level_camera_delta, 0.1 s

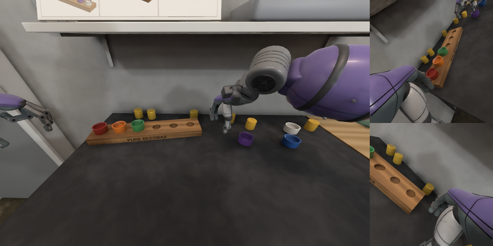R 123 252 358, 0 100 0, -26 0 97, 66, tips 15 6 124, 24 87 125, 6 88 125, -10 40 66. L -424 212 254, 0 100 -1, -58 0 -81, 67, tips 15 -6 125, 24 -87 125, 6 -88 125, -10 -40 66. Base. Head 0 35. Camera 334, 0 57 82, 100 0 0

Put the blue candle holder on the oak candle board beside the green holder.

R545500494500506500501t500500500i500499500m500500500r500500500 L500500500500500500501t500500500i500500500m500501500r500500500 B500500500
